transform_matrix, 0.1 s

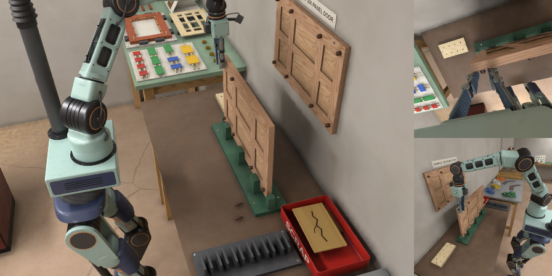R 535 309 1128, 4 1 -100, 5 -100 -1, 26. Base. Camera 199 -1180 1953, 14 77 -62, 98 -21 -5
matrix: 0.998 0.053 0.041 0.535 0.053 -0.999 0.011 0.309 0.042 -0.009 -0.999 1.128; gripper: 0.026
base: 0.000 0.000 0.000

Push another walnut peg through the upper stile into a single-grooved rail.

matrix: 0.998 0.053 0.040 0.530 0.053 -0.999 0.011 0.309 0.040 -0.009 -0.999 1.127
